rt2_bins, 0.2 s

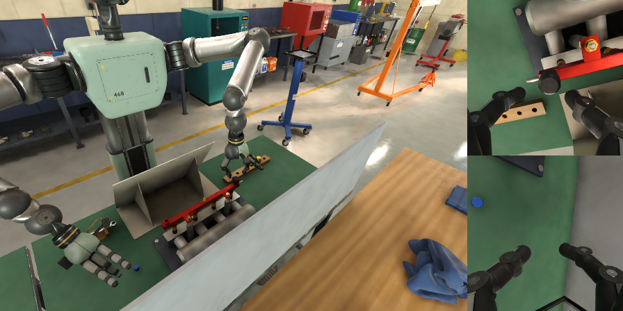R 572 -307 136, 59 36 -72, 72 17 67, 32, tips 0 -26 144, 23 102 129, 0 24 146, -23 101 131. L 514 211 196, 7 4 -100, -36 -93 -6, 44, tips 0 32 145, 23 -99 132, 0 -30 147, -23 -103 129. Base. Camera 1022 -284 833, -58 54 -61, 65 76 5

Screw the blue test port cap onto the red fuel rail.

0 125 132 127 84 119 178 192 128 128 128 128 128 128 128 128 128 128 128 128 128 134 133 113 129 190 166 128 128 128 128 128 128 128 128 128 128 128 128 128 128 128
